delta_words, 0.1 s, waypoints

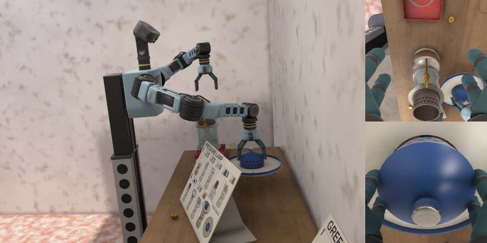R 277 515 1465, 1 100 0, -99 1 14, 104, tips 19 -59 132, 19 61 132, -19 61 132, -19 -59 132. L 117 223 1873, 1 100 0, 99 -1 -14, 96, tips 19 56 131, 19 -56 131, -19 -56 131, -19 56 131. Base. Camera 1414, -2 21 98, 100 9 0

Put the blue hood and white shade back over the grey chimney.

R up 81 tipaway 0 close 14t499523503i500462503m500462503r500538502 L down 1 tipaway 0 open 1t500500500i500500500m500500500r500500500 B501500500
